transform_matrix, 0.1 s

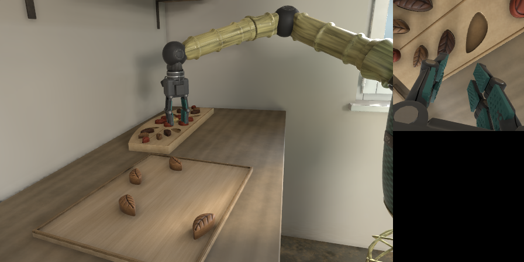R 814 -247 92, 0 0 -100, -80 -60 0, 43. Base. Camera 465 766 362, 25 -92 -29, -97 -26 -2
matrix: 0.604 -0.797 0.002 0.814 -0.797 -0.604 -0.004 -0.247 0.004 0.001 -1.000 0.092; gripper: 0.043
base: 0.000 0.000 0.000

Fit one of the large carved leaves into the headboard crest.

matrix: 0.617 -0.787 -0.002 0.796 -0.787 -0.617 0.009 -0.182 -0.008 -0.004 -1.000 0.092
